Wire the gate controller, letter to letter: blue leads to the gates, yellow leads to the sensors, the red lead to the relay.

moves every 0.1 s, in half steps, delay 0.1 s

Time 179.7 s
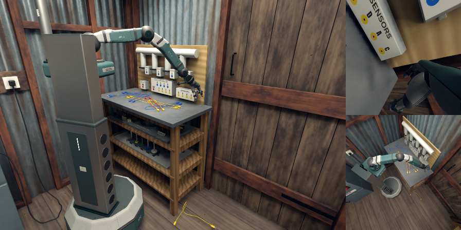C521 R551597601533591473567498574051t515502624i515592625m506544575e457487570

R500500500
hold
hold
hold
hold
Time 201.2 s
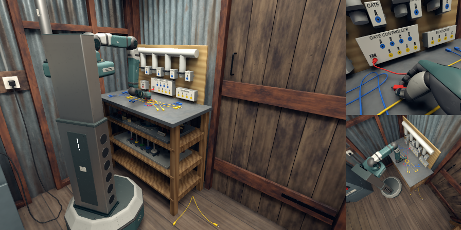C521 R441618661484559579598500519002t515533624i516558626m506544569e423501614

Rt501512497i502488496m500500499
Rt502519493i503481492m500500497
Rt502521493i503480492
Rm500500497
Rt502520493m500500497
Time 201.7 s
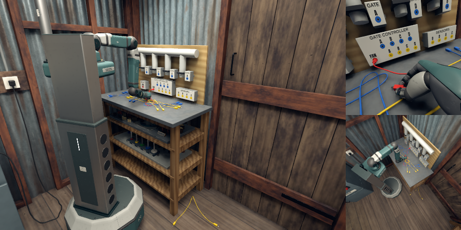C521 R441618661484559579598500519001t515535624i516557626m506544566e423501614

R500498500i504479491
R500490500502502502500m500501498
R500476500503502505500
R499452506504504509500
R493430513507506516500
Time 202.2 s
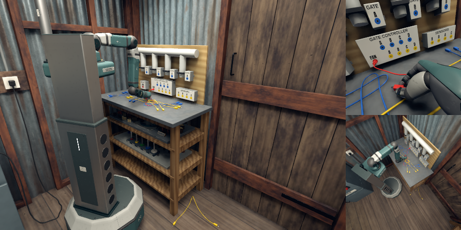C521 R441614661484557580598502518001t515535624i516557626m506545563e423496614

R486412530510506522500
R476404546510506529500
R470410559513508535500
R463424562516512544500
R459452563516518552500
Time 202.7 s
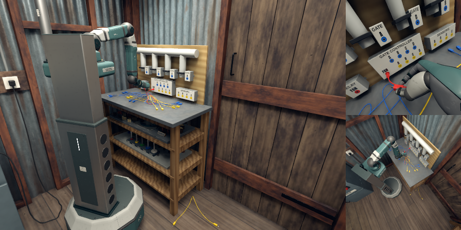C521 R435591672477544587596526512001t515535624i516557626m506545563e414474614

R455476562516524560500
R451494559517528567500
R450502557515532568500
R450504555512534570500
R452504557510536569500
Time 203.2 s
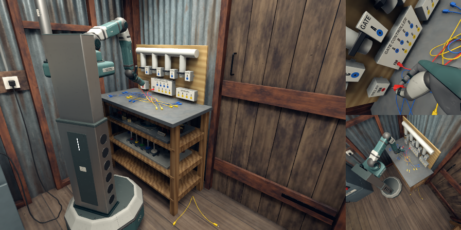C521 R423586688482518597568574499001t515535624i516557626m506545563e403471618

R453514562508534563500
R457528569505530554500
R468550577501524543500
R479568583499518533500
R491574582500514522500
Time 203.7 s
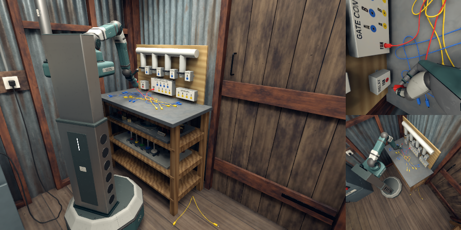C521 R414593706502509600523597490001t515535624i516557626m506545563e394483623

R503568574501510516500
R514548560500508508500
R523528546499504504500
R523512529500504502500
R517504518
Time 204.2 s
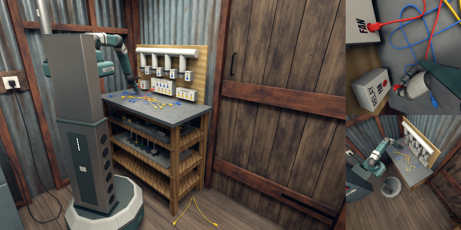C521 R416607723509510599512599489001t514535624i516557626m506545563e395501626

R511500508
hold
hold
hold
R506498501490498498500
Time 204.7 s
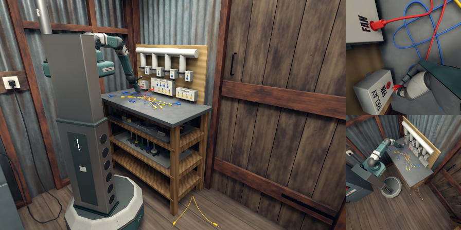C521 R418607725510510599511599489001t514535624i516557626m506545563e395502625

R509496504480496498500
R511496504476494499500
R511496504478496500500
R507496504486496499500
R504498501
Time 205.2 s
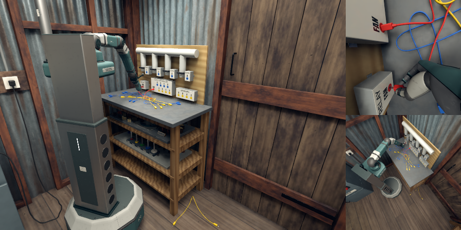C521 R420607725507527596514595473001t515535624i516557626m506545563e396500625

R504500503
R505500505
R507500506
R505500505500500500500
hold
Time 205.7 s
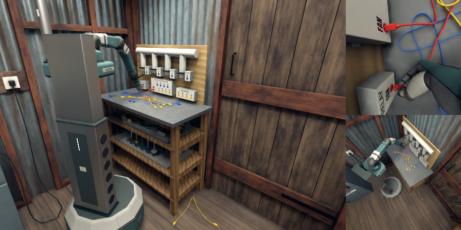C521 R421607726506527596514595472001t514535624i516557626m506545563e397502625

hold
R501500506t503524491i504476489
R502498513t505530487i506470485
R510496522t505530486i506469484
R516494530
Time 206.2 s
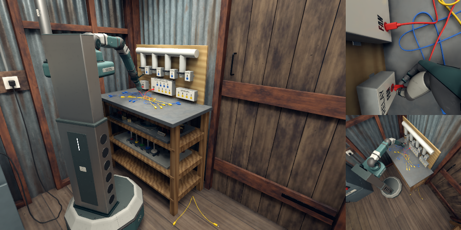C521 R422607728506528596514595471000t512536624i516557626m506545563e397503625

R515492528
hold
hold
hold
R504496509502500500500t508525490i506471486
R503498505500500500500t506511496i503486493m500499504
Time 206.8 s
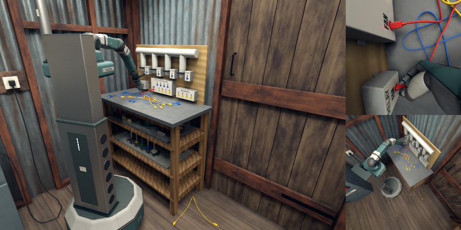C521 R423607729507528596514595471000t510538623i516558626m506545563e397505625

R502498502t505494500i500504498m500497506
R502500500t505488501i499510499m500499506
R502498492t505487501i499511500
R499494477t502492501m500500502
R497488456498498498500t500497501i500502501m500500502
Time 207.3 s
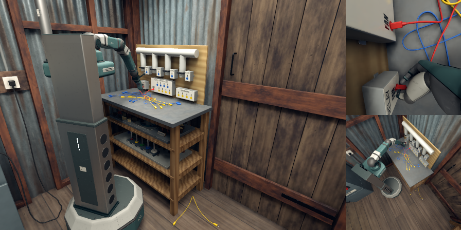C521 R423606728507528596514595471015t516526624i515568625m506543570e397502625

R495484436499494494500i500499500m500500502
R491480414497486487500m500500502
R491478396494476480500t500501500m500500502
R495478385492466470500m500500502
R502482378489460463500m500501502
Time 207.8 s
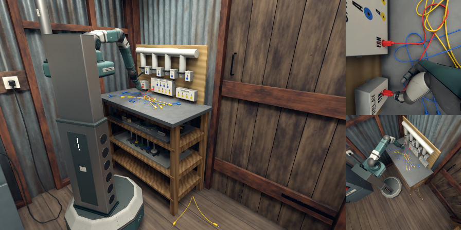C521 R421602707498531595529591471016t515525625i515568625m506543573e399482622

R521486378488458459500
R539490379486458458500
R551494380483460456500
R559496383480462457500
R560498384480464457500
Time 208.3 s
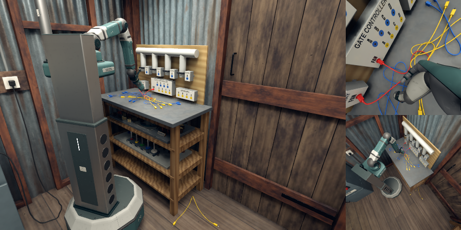C521 R429599675478547585569569480016t515525625i515568625m507544574e411470614

R560498384478464459500
R560496386476464458500
R560496384473466460500
R559496383471466461500
R559496383469468463500
